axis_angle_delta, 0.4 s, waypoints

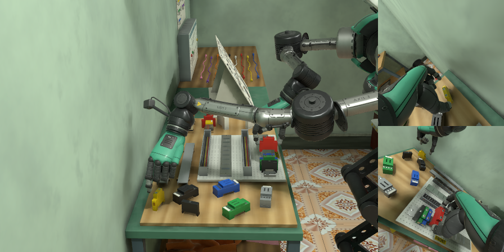R 415 13 108, 1 1 -100, 100 0 1, 31, tips 15 15 124, 15 78 125, 7 45 63, -10 42 56, -22 42 51. L 727 227 90, 20 -6 -98, -29 -96 0, 43, tips 15 -7 124, 15 -87 126, 6 -43 75, -10 -40 66, -22 -39 60. Base. Camera 529 1253 664, 9 -92 -38, -100 -8 -5

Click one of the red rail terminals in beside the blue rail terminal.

right position: 0.0 0.0 -2.4; rotation: -0.81 -0.58 0.06 0.6; gripper: 1.6; thumb: 0.1 2.3 -0.4; index: 0.3 -2.3 -0.4; middle: 0.0 0.0 0.1; ring: 0.0 0.0 0.0; little: 0.1 -0.2 0.1
left position: 0.0 0.0 0.0; gripper: 4.3; thumb: 0.0 0.0 0.0; index: 0.0 0.1 0.0; middle: 0.0 0.0 0.0; ring: 0.0 0.0 -0.1; little: 0.0 0.0 0.0
base: 0.0 0.0 0.0
